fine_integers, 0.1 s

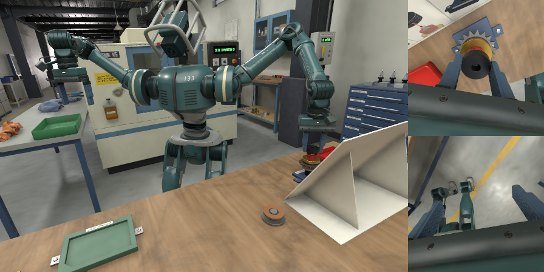R 382 -292 323, 0 0 -100, 0 -100 0, 110. L 218 553 121, -2 0 -100, 3 -100 0, 42. Base. Camera 991 395 456, -89 -29 -36, -29 96 -6
38214,-29157,32253,-31415,3,-5,11000,21756,55338,12087,-31404,-470,308,4214,0,0,0

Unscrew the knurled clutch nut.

38216,-29154,32254,-31416,4,-4,11000,21813,55365,12087,-31362,148,284,2981,-16,7,0
